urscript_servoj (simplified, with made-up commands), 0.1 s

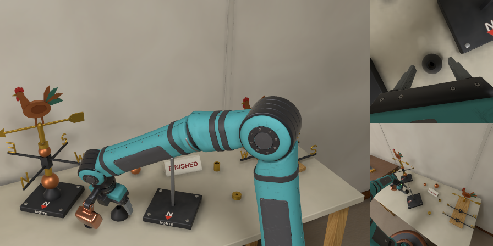R joints -24 4 117 -25 63 -74, 625 153 43, 13 -36 -92, -94 -34 0, 82. Camera -389 770 992, 65 -59 -48, -67 -74 -1
servoj([-0.4121, 0.0666, 2.0349, -0.4430, 1.1038, -1.2906])
rq_move(66)

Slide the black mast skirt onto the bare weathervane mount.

servoj([-0.4108, 0.0858, 2.0605, -0.4464, 1.0643, -1.2748])
